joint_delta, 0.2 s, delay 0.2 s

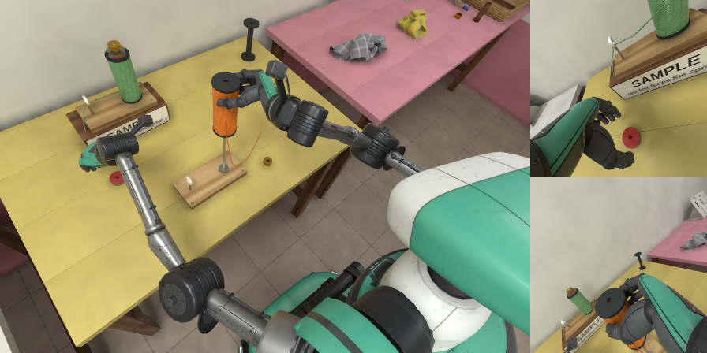R joints 88 3 -53 100 7 -103 126, 612 77 331, 68 54 -50, 63 -78 1, 49, tips 14 15 124, 20 78 125, 3 80 126, -13 76 121, -28 74 109. L joints 77 25 -29 52 20 -75 31, 753 351 59, 0 -1 -100, -90 -44 0, 67, tips 15 -6 124, 21 -87 125, 4 -88 125, -12 -88 122, -27 -90 109. Torso joints 158. Base. Camera 214 343 777, 35 -40 -85, -59 -80 13

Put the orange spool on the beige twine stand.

R491503496506496501503486t502529493i500483497m501489498r500497500l500500500 L499501500502500499500501t500500500i500500500m500500500r500500500l500499500 B500500500
